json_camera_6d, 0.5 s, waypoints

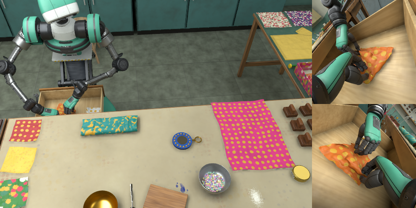R -682 110 1966, 4 66 75, 99 -11 4, 0, tips 16 39 123, 20 55 125, 4 52 125, -13 48 122, -28 50 110. L -598 51 2018, -8 69 72, 77 -42 49, 11, tips 15 -35 124, 21 -61 125, 4 -61 126, -13 -61 122, -28 -63 109. Base. Camera 2270, 1 -66 -75
{"right": {"position": [-0.682, 0.110, 1.966], "rotation": [-0.104, -0.747, 0.657, 0.994, -0.106, 0.036], "gripper": 0.000, "thumb": [0.016, 0.039, 0.123], "index": [0.020, 0.055, 0.125], "middle": [0.004, 0.052, 0.125], "ring": [-0.013, 0.048, 0.122], "little": [-0.028, 0.050, 0.110]}, "left": {"position": [-0.598, 0.051, 2.018], "rotation": [-0.639, -0.588, 0.496, 0.765, -0.423, 0.485], "gripper": 0.011, "thumb": [0.015, -0.035, 0.124], "index": [0.021, -0.061, 0.125], "middle": [0.004, -0.061, 0.126], "ring": [-0.013, -0.061, 0.122], "little": [-0.028, -0.063, 0.109]}, "base": [0.000, 0.000, 0.000]}

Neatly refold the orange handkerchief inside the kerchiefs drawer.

{"right": {"position": [-0.683, 0.112, 1.969], "rotation": [-0.103, -0.749, 0.655, 0.994, -0.105, 0.037], "gripper": 0.004, "thumb": [0.015, 0.035, 0.124], "index": [0.020, 0.055, 0.125], "middle": [0.004, 0.053, 0.125], "ring": [-0.013, 0.049, 0.122], "little": [-0.028, 0.050, 0.110]}, "left": {"position": [-0.585, 0.032, 2.036], "rotation": [-0.575, -0.623, 0.530, 0.817, -0.413, 0.402], "gripper": 0.015, "thumb": [0.016, -0.031, 0.125], "index": [0.022, -0.061, 0.125], "middle": [0.004, -0.061, 0.126], "ring": [-0.013, -0.061, 0.122], "little": [-0.028, -0.063, 0.109]}, "base": [0.000, 0.000, 0.000]}
